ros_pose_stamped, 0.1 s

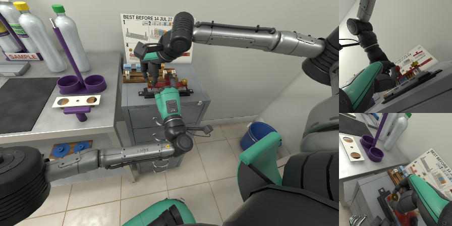R 524 -211 923, 1 0 -100, 98 19 1, 9, tips 14 29 125, 17 62 125, 6 45 70, -10 41 63, -21 41 56. L 474 -256 895, 86 -25 -45, -44 10 -89, 0, tips 32 -78 94, 29 -110 121, 6 -40 64, -10 -37 59, -22 -38 55. Base. Head -31 40. Camera 158 -43 1223, 51 -40 -76, -50 -86 10
right_pose: {position: {x: 0.5239, y: -0.2109, z: 0.9227}, orientation: {x: 0.637, y: 0.771, z: 0.004, w: 0.004}}
right_gripper: {position: 0.0091}
right_thumb: {thumb_x: 0.0144, thumb_y: 0.0294, thumb_z: 0.1247}
right_index: {index_x: 0.0171, index_y: 0.0620, index_z: 0.1253}
right_middle: {middle_x: 0.0064, middle_y: 0.0450, middle_z: 0.0700}
right_ring: {ring_x: -0.0101, ring_y: 0.0408, ring_z: 0.0627}
right_little: {little_x: -0.0213, little_y: 0.0408, little_z: 0.0558}
left_pose: {position: {x: 0.4745, y: -0.2558, z: 0.8946}, orientation: {x: -0.519, y: 0.675, z: -0.423, w: 0.308}}
left_gripper: {position: 0.0000}
left_thumb: {thumb_x: 0.0324, thumb_y: -0.0784, thumb_z: 0.0942}
left_index: {index_x: 0.0288, index_y: -0.1100, index_z: 0.1210}
left_middle: {middle_x: 0.0057, middle_y: -0.0401, middle_z: 0.0637}
left_ring: {ring_x: -0.0100, ring_y: -0.0375, ring_z: 0.0592}
left_little: {little_x: -0.0218, little_y: -0.0376, little_z: 0.0548}
base: {forward: 0.0000, left: 0.0000, turn_left: 0.000}
head: {pan: -0.541, tilt: 0.698}

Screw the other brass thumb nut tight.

right_pose: {position: {x: 0.5248, y: -0.2123, z: 0.9222}, orientation: {x: 0.638, y: 0.770, z: 0.003, w: 0.004}}
right_gripper: {position: 0.0000}
right_thumb: {thumb_x: 0.0184, thumb_y: 0.0362, thumb_z: 0.1222}
right_index: {index_x: 0.0164, index_y: 0.0565, index_z: 0.1233}
right_middle: {middle_x: 0.0063, middle_y: 0.0450, middle_z: 0.0696}
right_ring: {ring_x: -0.0101, ring_y: 0.0408, ring_z: 0.0630}
right_little: {little_x: -0.0212, little_y: 0.0409, little_z: 0.0553}
left_pose: {position: {x: 0.4754, y: -0.2555, z: 0.8866}, orientation: {x: -0.521, y: 0.681, z: -0.413, w: 0.307}}
left_thumb: {thumb_x: 0.0324, thumb_y: -0.0784, thumb_z: 0.0940}
left_index: {index_x: 0.0263, index_y: -0.0855, index_z: 0.1261}
left_middle: {middle_x: 0.0057, middle_y: -0.0402, middle_z: 0.0640}
left_ring: {ring_x: -0.0101, ring_y: -0.0373, ring_z: 0.0592}
left_little: {little_x: -0.0219, little_y: -0.0374, little_z: 0.0556}
head: {pan: -0.540, tilt: 0.697}
